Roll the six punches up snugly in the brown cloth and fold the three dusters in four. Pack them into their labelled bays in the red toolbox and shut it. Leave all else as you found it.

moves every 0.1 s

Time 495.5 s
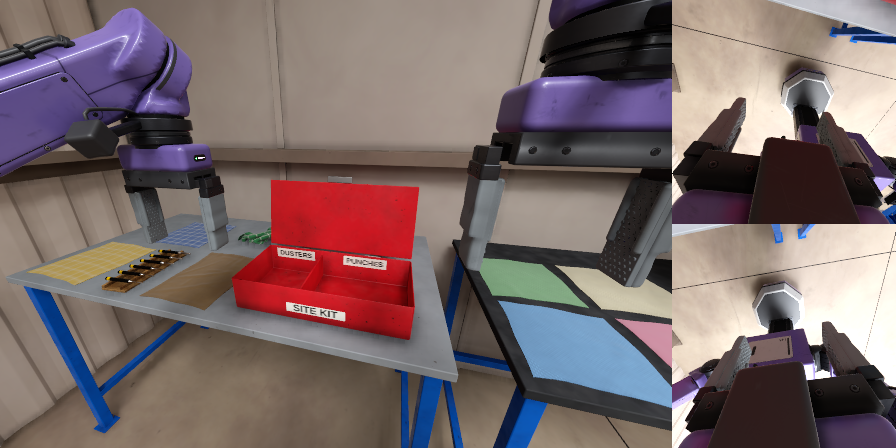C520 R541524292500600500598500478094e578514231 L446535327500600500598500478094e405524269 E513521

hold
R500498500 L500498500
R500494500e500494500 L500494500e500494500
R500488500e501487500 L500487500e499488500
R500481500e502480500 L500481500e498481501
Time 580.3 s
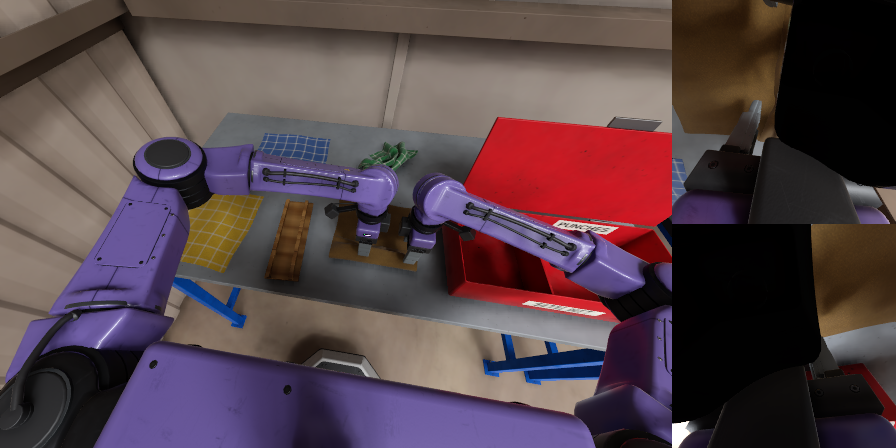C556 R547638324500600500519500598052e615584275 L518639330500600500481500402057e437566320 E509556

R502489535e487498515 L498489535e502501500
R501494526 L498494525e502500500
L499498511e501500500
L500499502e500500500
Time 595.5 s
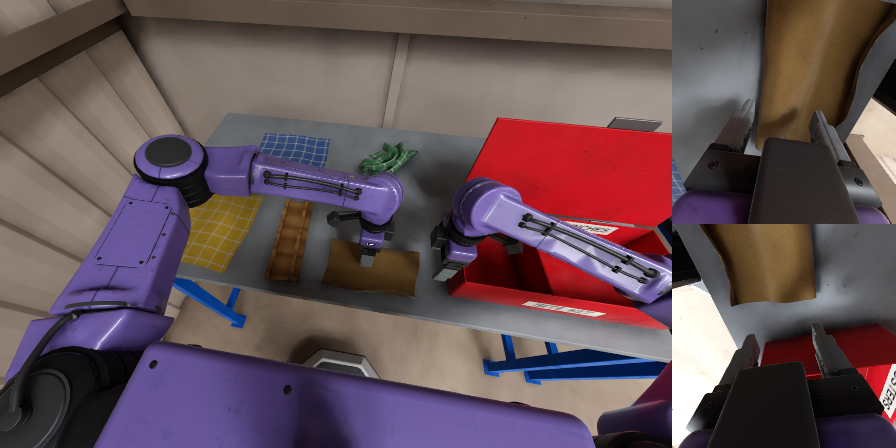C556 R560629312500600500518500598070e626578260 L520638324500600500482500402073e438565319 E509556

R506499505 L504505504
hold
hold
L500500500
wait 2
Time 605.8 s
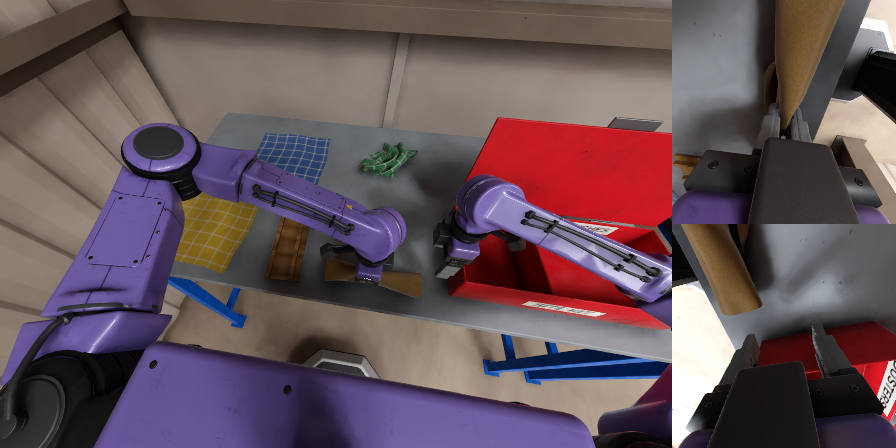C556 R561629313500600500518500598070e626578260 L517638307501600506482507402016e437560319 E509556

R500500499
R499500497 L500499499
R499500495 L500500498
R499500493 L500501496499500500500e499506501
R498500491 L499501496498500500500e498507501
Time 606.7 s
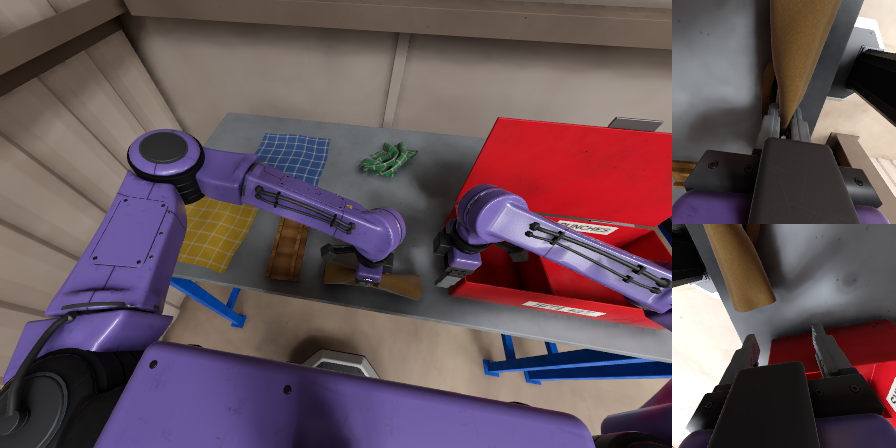C556 R560629307500600500518500598070e628577257 L517640305500600500482500402016e437562319 E509556

R498499488 L500502499492500501500
R497500490 L500502500491500501500
R498500492 L500502501492500502500
R499500493 L500502502493500502500
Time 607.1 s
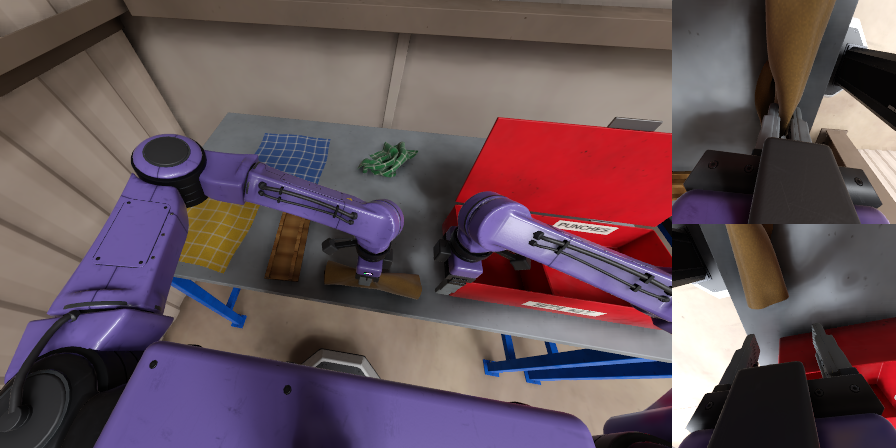C556 R559629303500600500518500598070e628577255 L517641305498599490482490402016e437565319 E509556

R499500495 L500501502494500502500
L500501501495500501500
R499500498
hold
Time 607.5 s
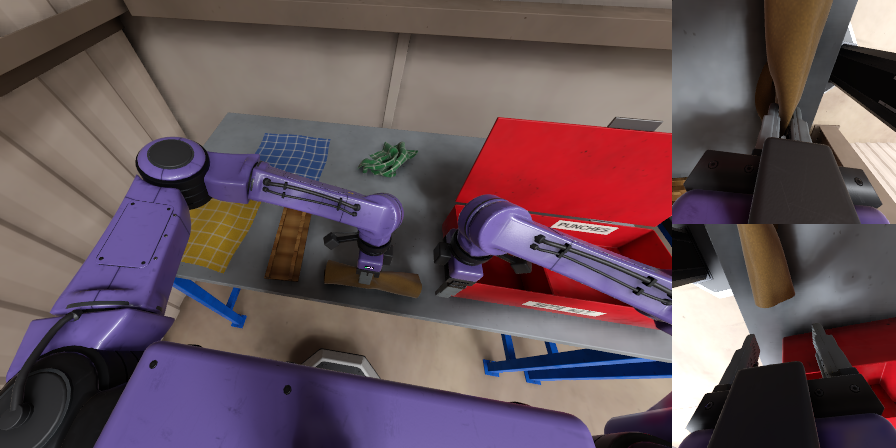C556 R559629302500600500518500598070e629576255 L517641306497599483482483403016e438566319 E509556

hold
hold
L500500500499500500500
L500500501498500500500
L500500501496500501500
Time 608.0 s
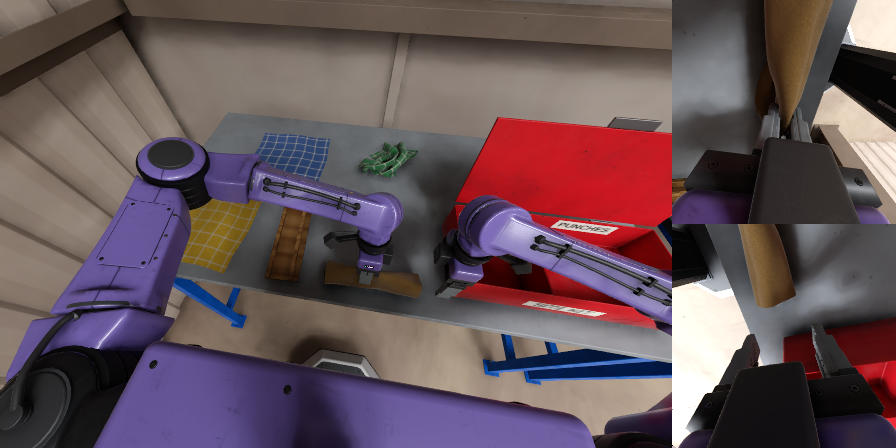C556 R559629302500600500518500598070e629576255 L517641306497598483482483403016e437566319 E509556

L500500501494500501500
L500500502492500502500
L501500503491500502500e504511501
Re500501500 L501500503490500502500
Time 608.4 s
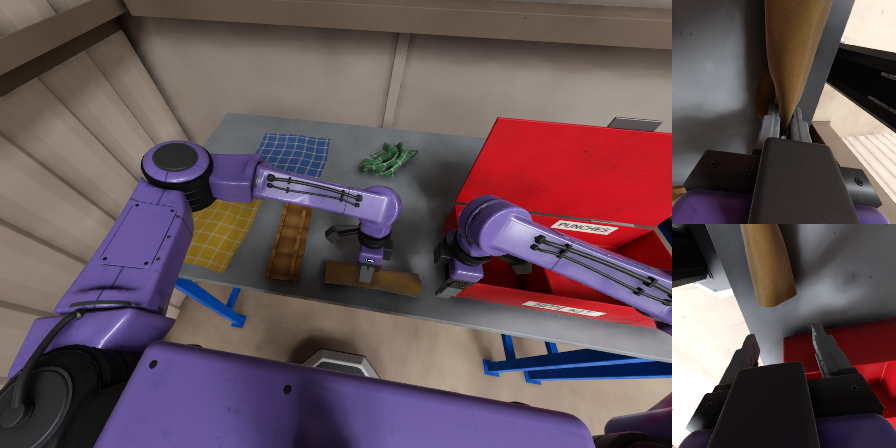C556 R559629302500600500518500598070e629576255 L517641307495597475482474405016e438568319 E509556

L501500503489500502500
L501500503489500502500
L501500503489500502500
L500500502489500502500
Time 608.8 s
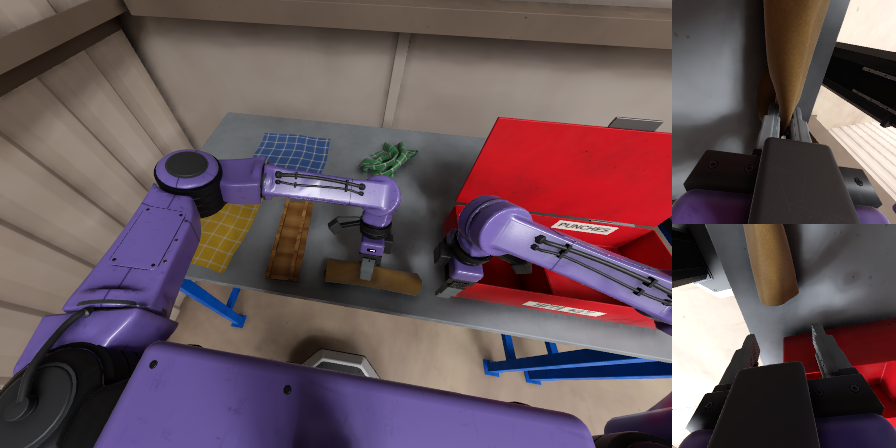C556 R559629302500600500518500598070e629577255 L518641308493592462483461409016e441572319 E509556

L500500502489500502500
L500499502489500502500
L501500503489500503500
L501501503488500503500
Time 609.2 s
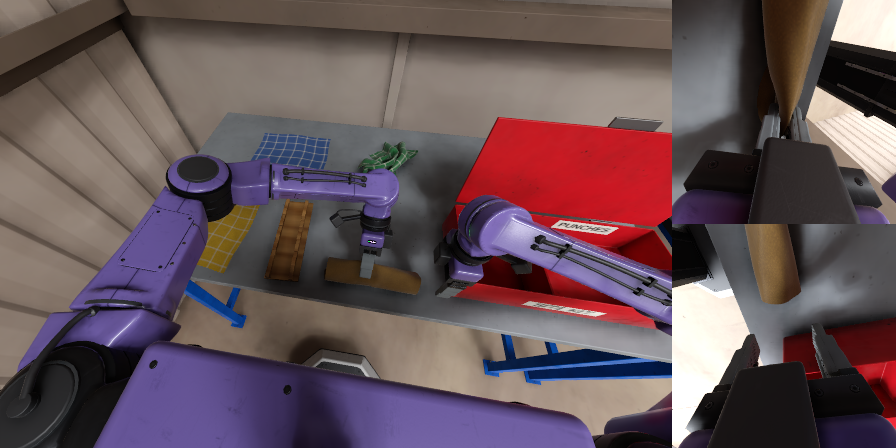C556 R559629302500600500518500598070e629577255 L518641309490584447484446417015e444574319 E509556

L501501503488500502500
L500501503489500502500
L500501503489500502500
L500501502489500503500
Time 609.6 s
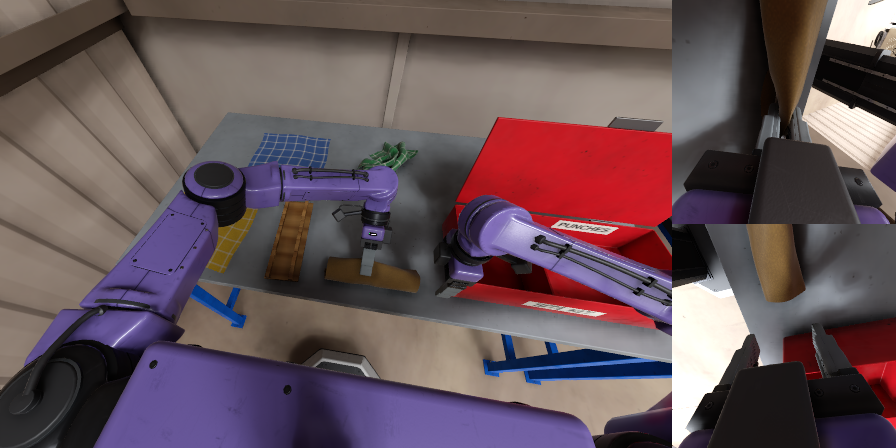C556 R559629302500600500518500598070e629577255 L518642310488575435486434426015e448577318 E509556

L500501502490500502500
L500501502491500502500
L500501502493500501500
L500500501495500501500
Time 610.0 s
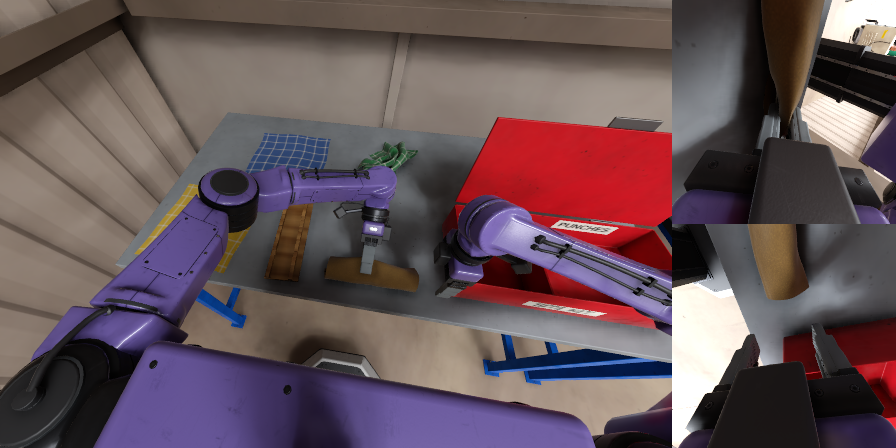C556 R559629302500600500518500598070e629577255 L518643311487567427488425435015e453580317 E509556

L500500501497500501500
hold
hold
hold
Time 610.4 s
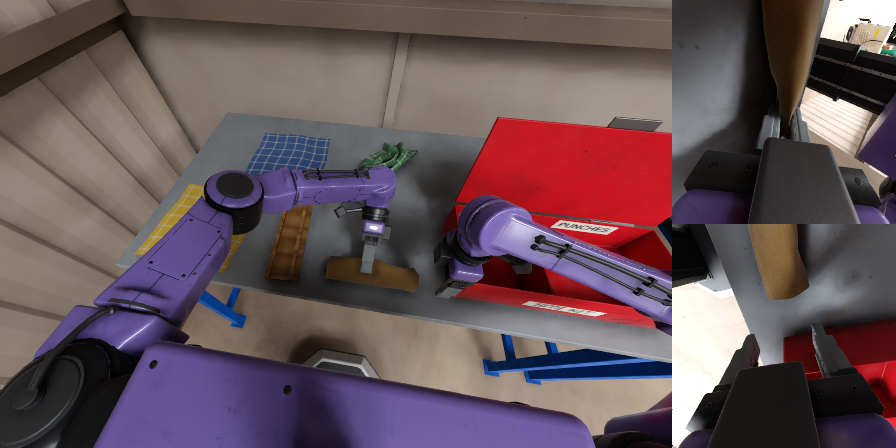C556 R559629302500600500518500598070e629577255 L518643311486564425488423437015e454580317 E509556

L500499500500500500513
L500497501
hold
hold
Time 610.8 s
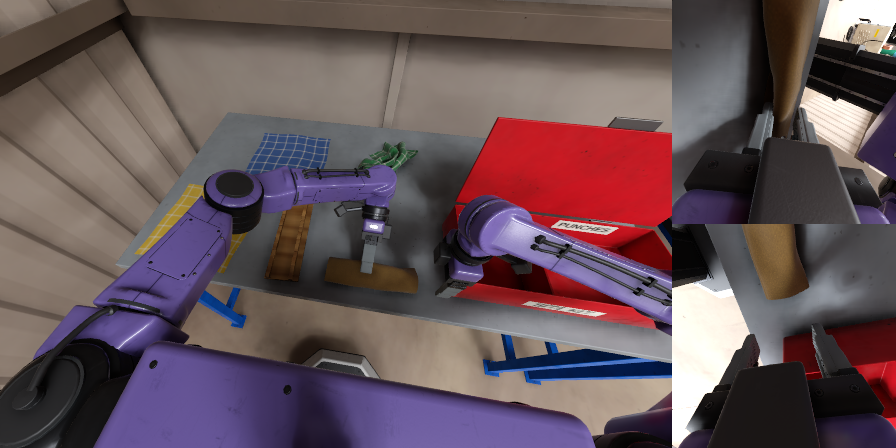C556 R559629302500600500518500598070e629577255 L518642312486564425488423437029e455580317 E509556

L500499500
hold
hold
L500499501
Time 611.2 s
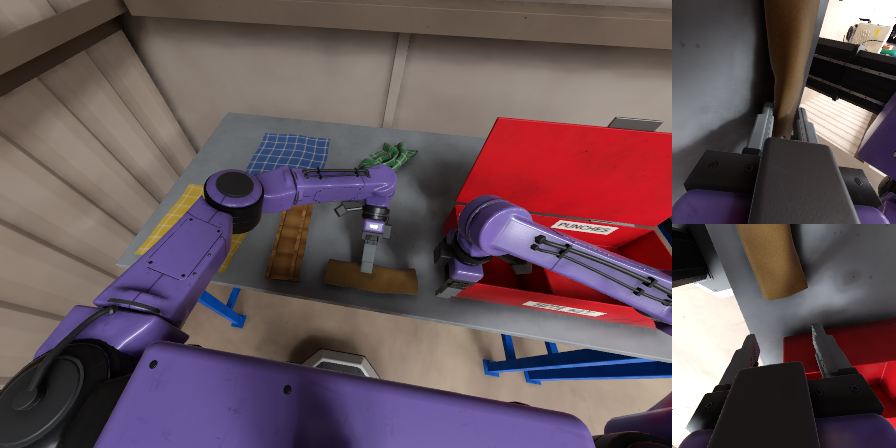C556 R559629302500600500518500598070e629577255 L518642312486564425488423437029e455580317 E509556

L500499502
L501499504
L501498506
L501497508
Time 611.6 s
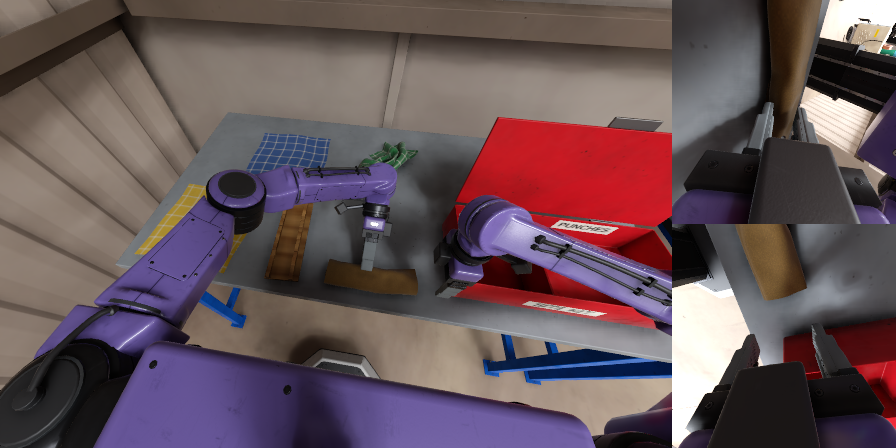C556 R559629302500600500518500598070e629577255 L518641313486564425488423437028e456580317 E509556

L501496509501500500500
L502494510502500500500
L502493510503500500500
L502492510503500499500
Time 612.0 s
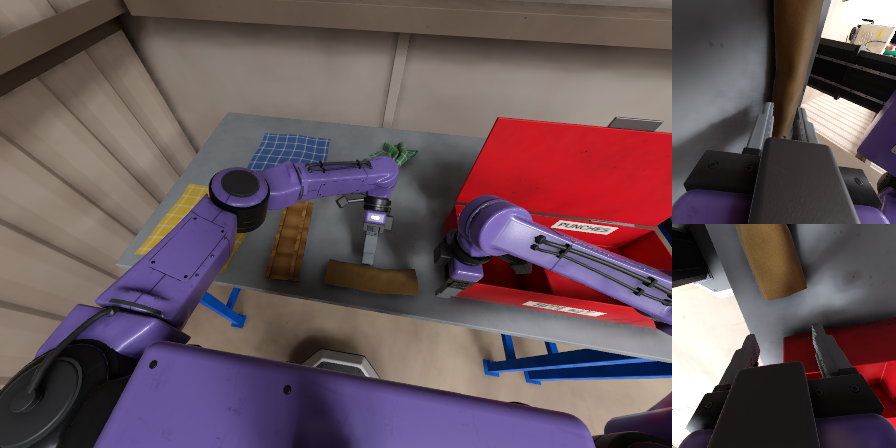C556 R559629302500600500518500598070e629577255 L519639317486566426488425435028e458578317 E509556

L502492509504500499500e501497501
L502491509505500499500
L501491509507500499500
L501490509508500498500
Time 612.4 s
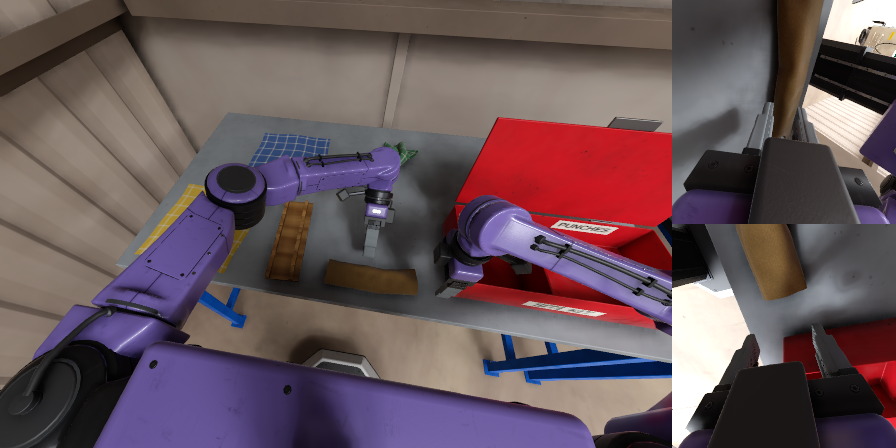C556 R559629302500600500518500598070e629577255 L520637320487570430487429431028e457576317 E509556

L501491507508500498500
L501492506507500498500
L501494504506500499500
L501495503505500499500
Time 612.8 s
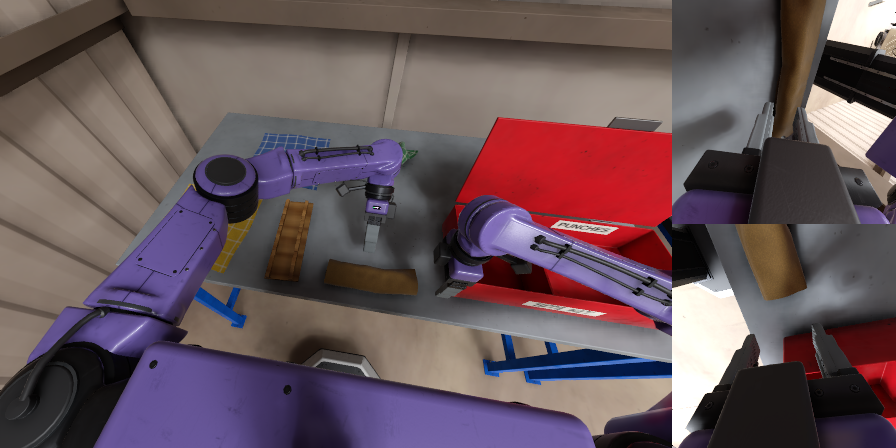C556 R559629302500600500518500598070e629577255 L520634323489577438486437424028e455573318 E509556

L501497502
L500498501
hold
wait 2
R499499502500501500493 L497499501502501500500
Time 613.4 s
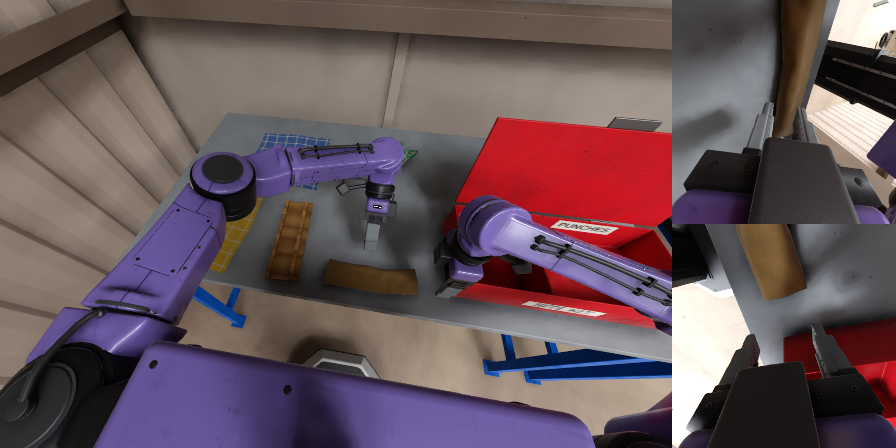C556 R559629302500600500518500598070e629577255 L520633323489579439486438423028e454572318 E509556

R498497504 L494498502503501499500
R495495508500502500493 L489495505505502498500
R491493511500504500500 L483492508507504497500
R487491516500505500493 L477489511510505497500e471488503
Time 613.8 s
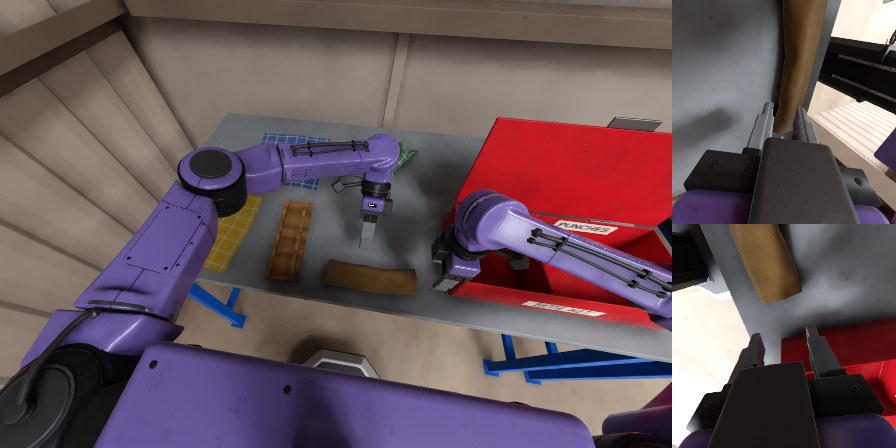C556 R558628304500600500521500598056e627576258 L517631325489582444482443420028e449569319 E509556

R485489520500506500500 L471487513512506496500e462489502
R484487523500507500493 L468485515514507495500
R483487524500508500500 L466484516515508495500
R483486524500508500493e485496525 L466483516515508495500
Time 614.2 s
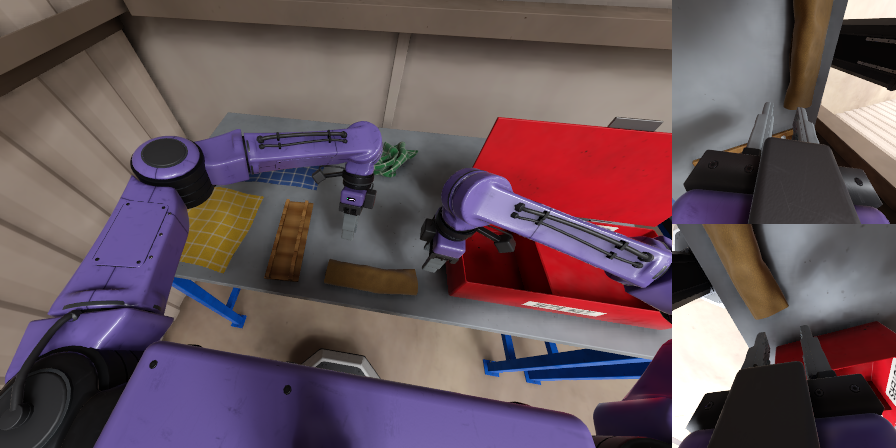C556 R552623312500600500529500596042e623574267 L506626330490591460472459413028e434564319 E509556

R483486524501508500500 L466483516515507495500
R483486525501507500493 L466483516515507495500
R483486525501507500500 L466483516515507495500e458495489
R484487524500507500500 L467483515515507495500e459497487
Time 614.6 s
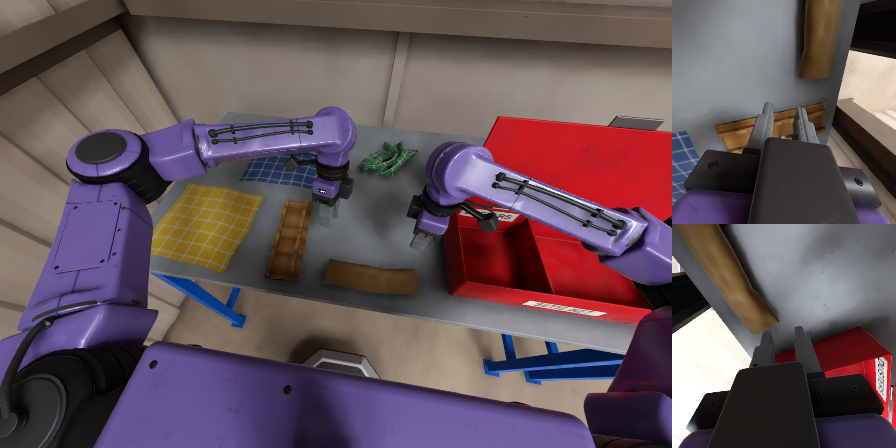C556 R546618321500600500538500592028e616571276 L493619336494598480462479410028e418560316 E509556

R484488522500507500500 L469484514514507495500e462500486
R486490519500506500500 L474486513512506496500e470499487
R489491516501505500500 L479488511509505497500e475500488
R493494511501504501500 L485492507507503498500e483500491
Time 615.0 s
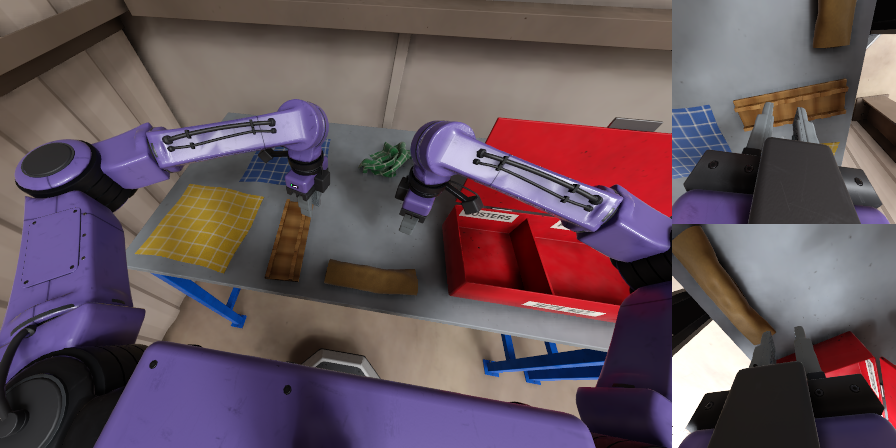C556 R541614329501600500546500589028e610569283 L483615341499600496454496411028e406561311 E509556

R496496507 L490495504504502499500e489501494
R498498503 L495498502502501500500e494502497
R499499501500500500500
hold
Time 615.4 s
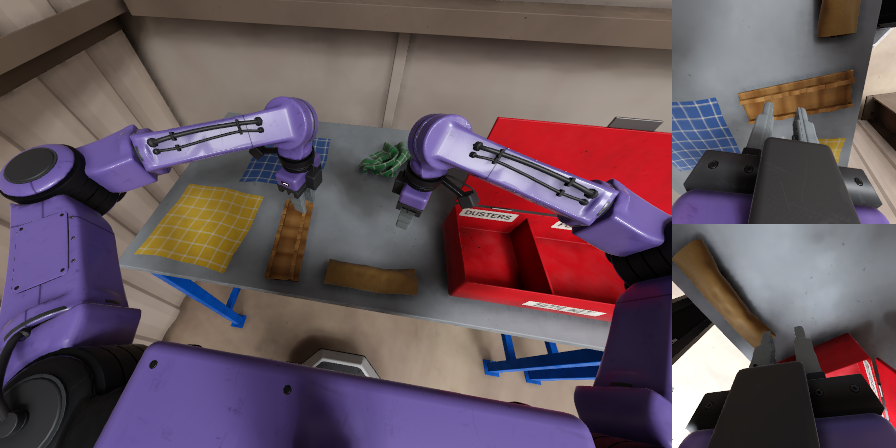C556 R539613330500600500548500588028e608568284 L480613342500600500452500412028e403561309 E509556

hold
hold
B500500501
B500500506
B500500514
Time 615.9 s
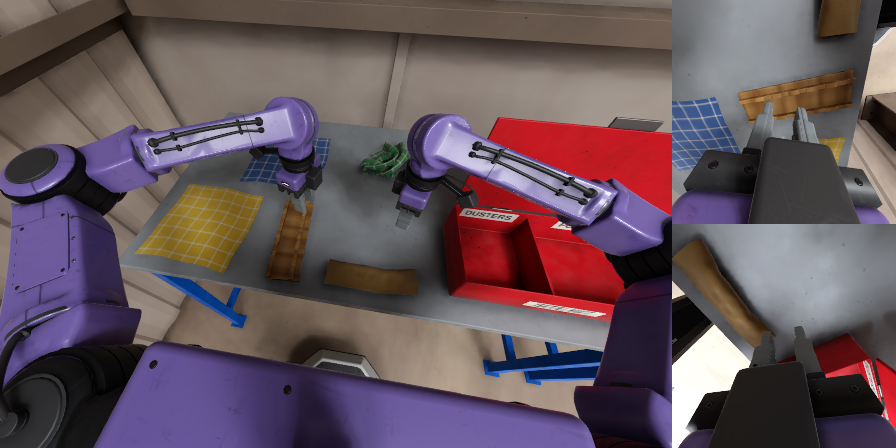C556 R539613330500600500547500588028e608568284 L480613342500600500452500412028e403561309 E509556

L500499500 B500500523
L499499500 B500500530
B500500537
R499500500 L499500500 B500500544
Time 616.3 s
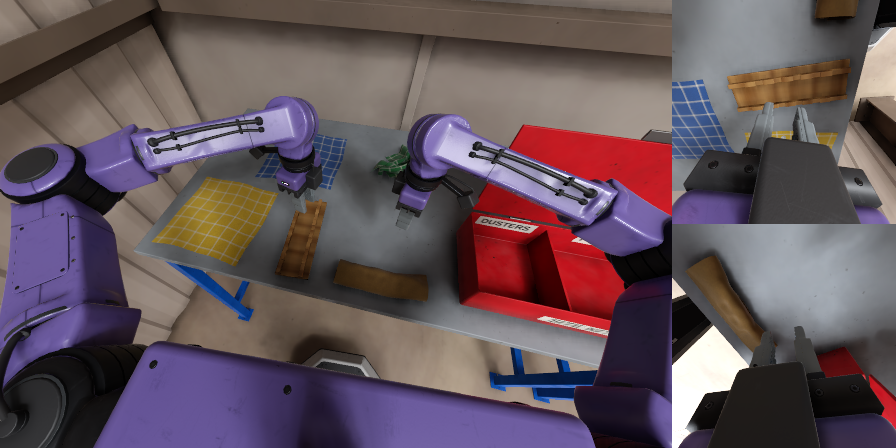C556 R539613330500600500547500588028e607568285 L480613342500600500452500412028e402561308 E509556

B500500550
L499500499 B500500556
R499499500 B500500562
R499499500 L499500499 B500500568
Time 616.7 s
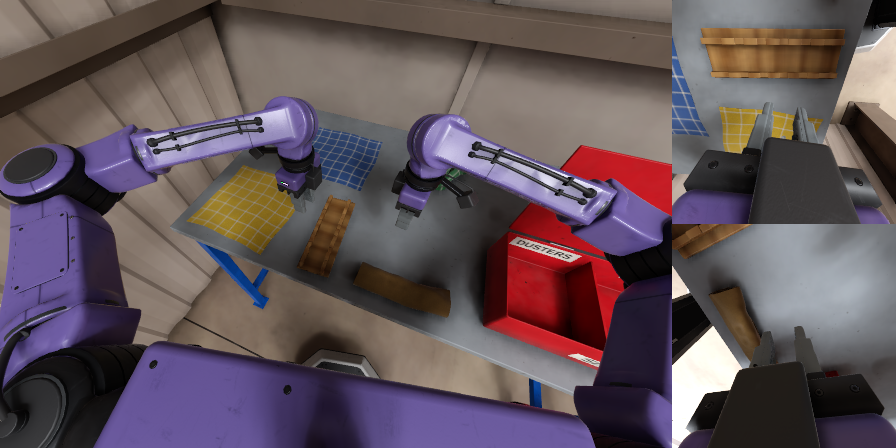C556 R539613330500600500547500588028e606568287 L480613342500600500452500412028e401561307 E509556

L499500500 B500500572
R499500500 L499500500 B500500576
B500500579
B500500583
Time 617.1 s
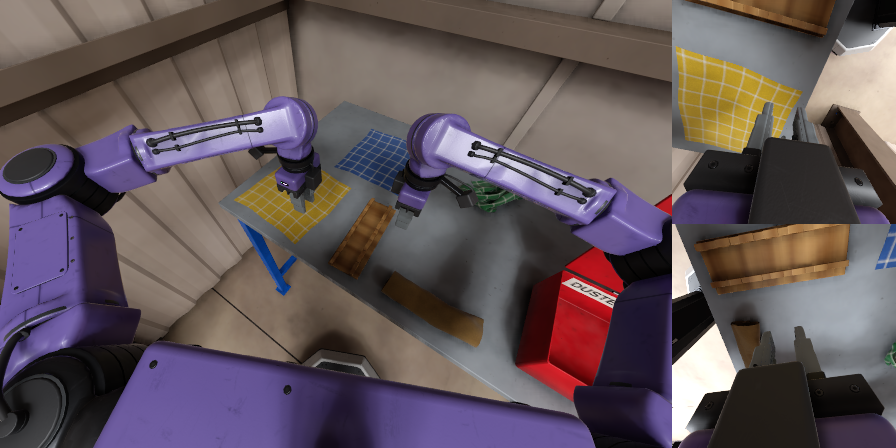C556 R539613331500600500547500588028e608568284 L480613342500600500452500412028e403561309 E509556

B500500585
B500500587
B500500587
B500500587
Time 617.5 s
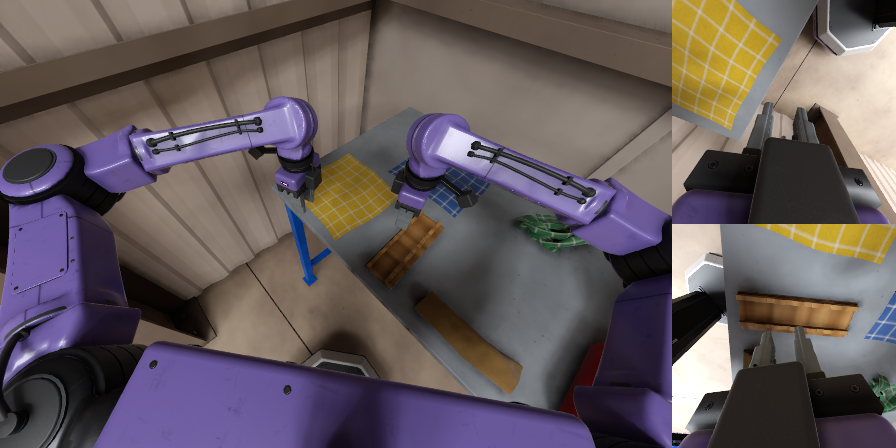C556 R539613331500600500547500588028e608568284 L480613342500600500452500412028e403561309 E509556

B500500587
B500500586
B500500585
B500500582
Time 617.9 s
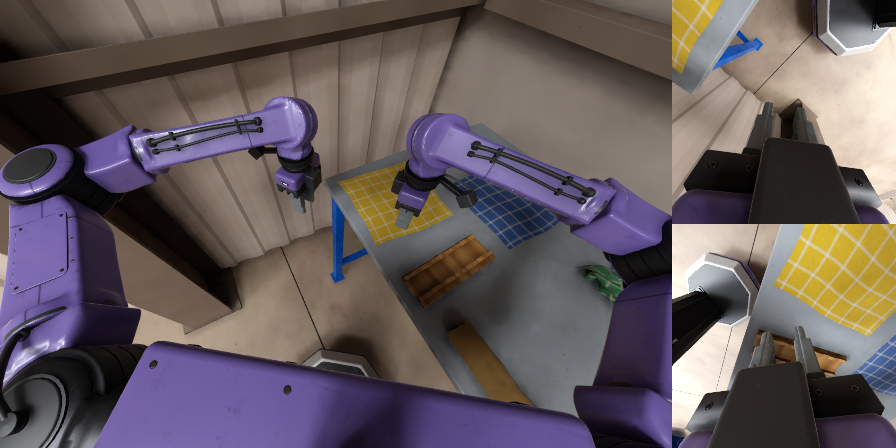C556 R539613331500600500547500588028e608568284 L480613342500600500452500412028e403561309 E509556

B500500579
B500500574
B500500570
B500500565
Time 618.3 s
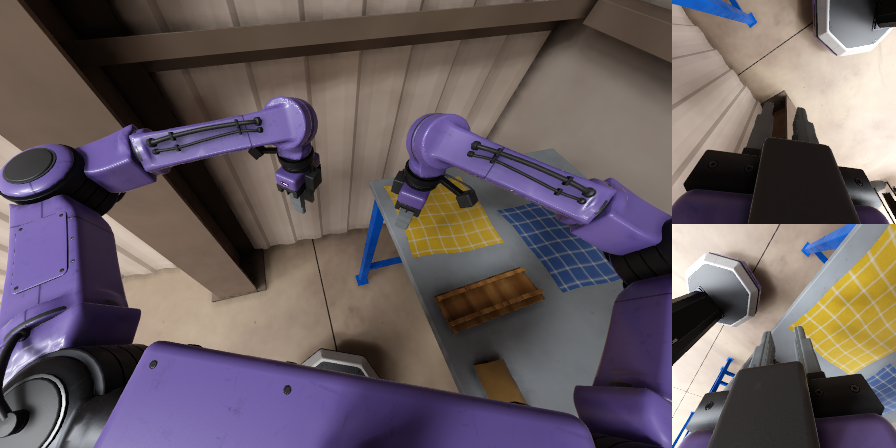C556 R539613331500600500547500588028e608568284 L480613342500600500452500412028e403561309 E509556

B500500560
B500500554
B500500547
R501500499 B500500541
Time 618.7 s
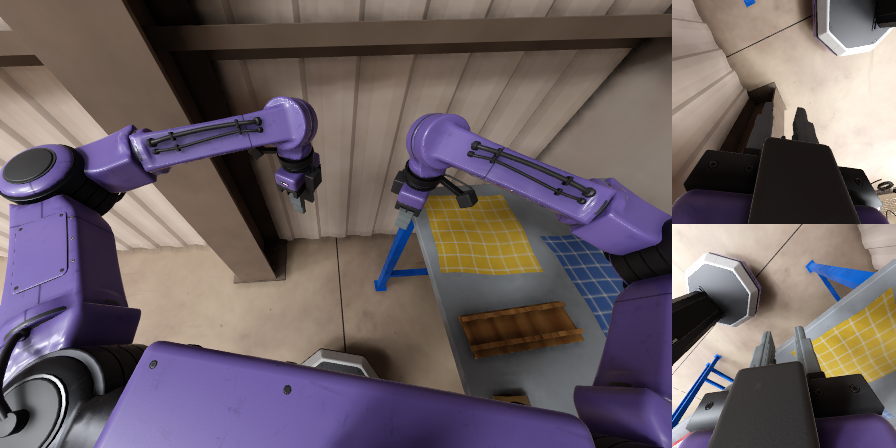C556 R539613331500600500547500588028e608568284 L480613342500600500452500412028e403561309 E509556

L501500500 B500500534
B500500526
R501500500 L501500500 B500500518
B500500511
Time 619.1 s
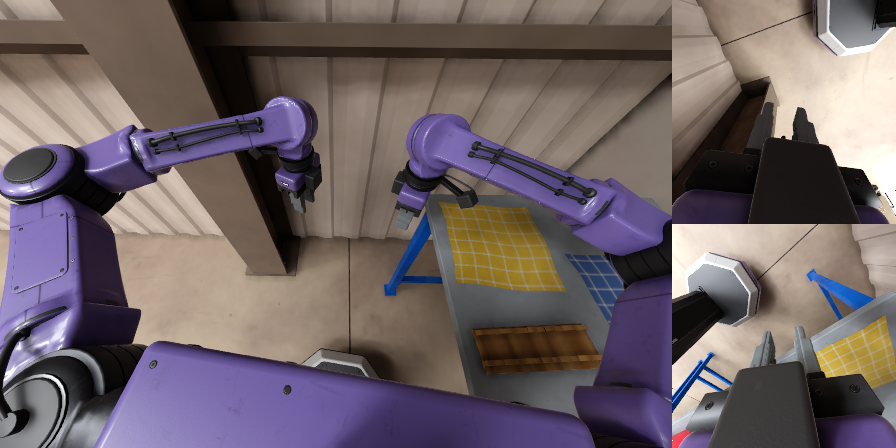C556 R539613330500600500547500588028e608568284 L480613342500600500452500412028e403561309 E509556

R502500500 L502500500 B502500505
B510500501
B524500499
B539500499
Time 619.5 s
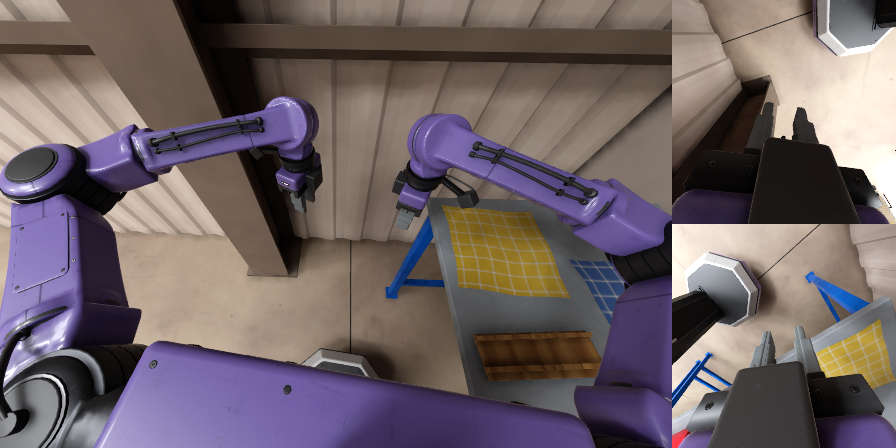C556 R539613331500600501547499588028e609568286 L480613343500600501452500412028e403561311 E509556

B550500499
B558500499
B561500499
L500499499 B559500500
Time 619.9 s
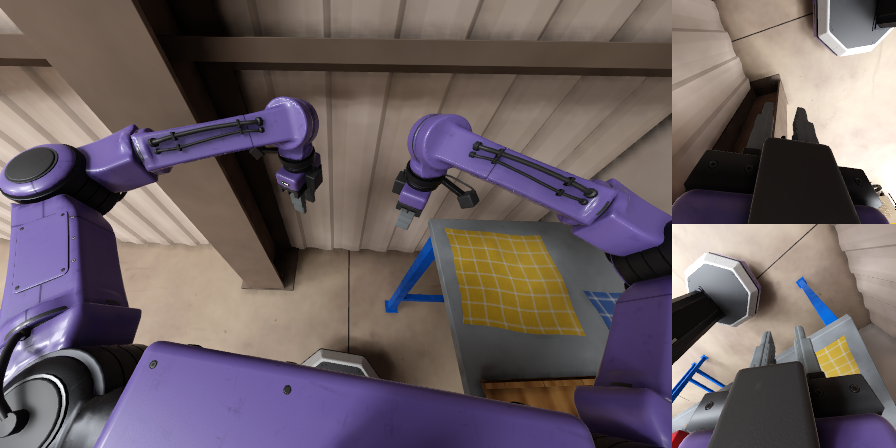C556 R539613330500600500547500588028e609568287 L480613342500600500452500412028e404561312 E509556

B552500500
B542500500
B528500500
B513500500
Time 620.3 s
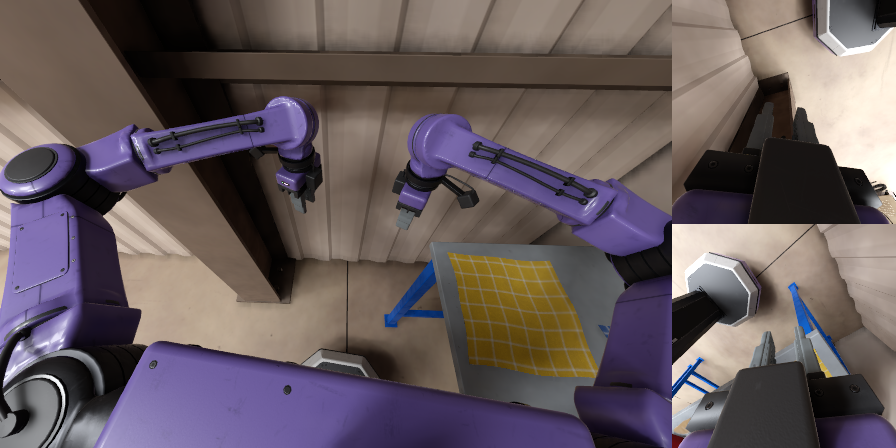C556 R539614330500600499547501588028e608568282 L480614341500600499452499412028e403561308 E509556

B503500496
B499500489
B499500479
B500500469
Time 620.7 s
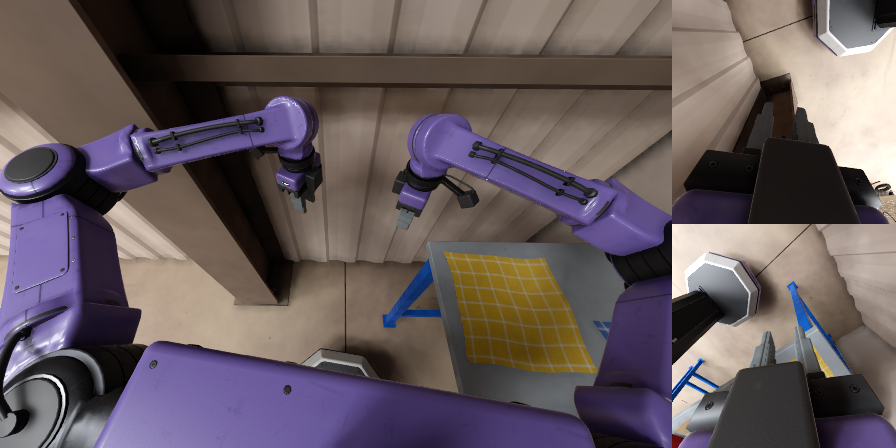C556 R539613331500600500547500588028e609568284 L480613342500600500452500412028e404561311 E509556

R502501502 L502501502 B500500460
B500500452
R501499498 B500500445
L501499498 B500500438
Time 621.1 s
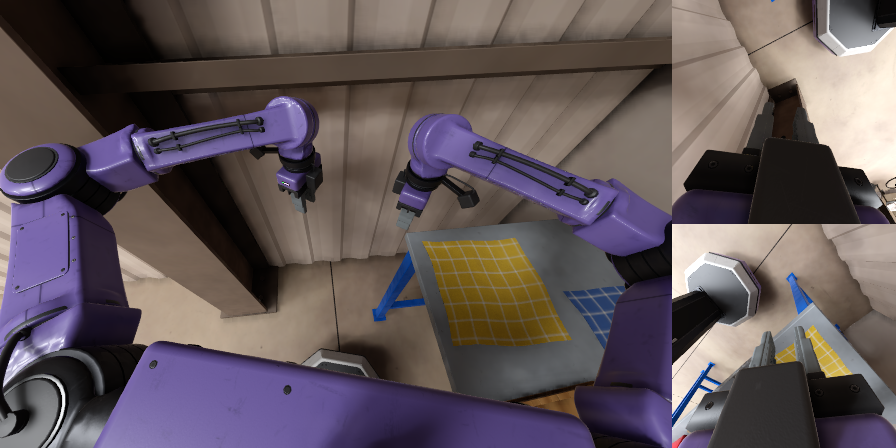C556 R539613330500600500547500588028e610568281 L480613342500600500452500412028e405561311 E509556

R501500499 B500500432
R501500500500501500500 B500500426
R501500500 B500500422
L501499500 B500500419
